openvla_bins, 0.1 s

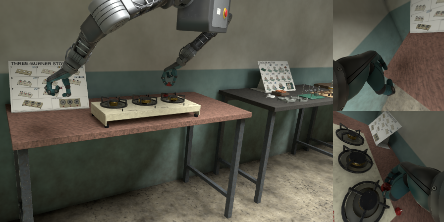R 18 -170 1763, -6 96 28, -95 -14 27, 27, tips 16 26 124, 25 67 125, 6 69 125, -10 43 55. L -471 -59 1250, -6 96 28, 100 7 -2, 18, tips 17 -24 106, 17 -71 107, 6 -43 74, -10 -40 66. Base. Camera 490, 6 -96 -27

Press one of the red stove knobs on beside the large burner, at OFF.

122 133 111 128 118 125 31 128 128 128 128 128 128 128 128 128 128 128 128 128 128 128 128 128 128 49 128 128 128 128 128 128 128 128 128 128 128 128 128 128 128
